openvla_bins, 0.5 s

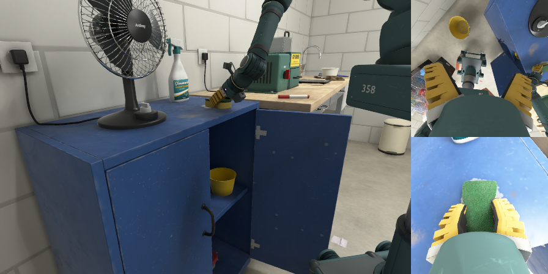R 57 -141 879, -50 44 75, 74 -24 63, 41. L -29 -298 299, 3 95 32, -14 -31 94, 87. Camera 592, -3 -95 -32

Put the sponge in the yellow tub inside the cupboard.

114 116 167 128 128 128 109 128 128 128 128 128 128 254
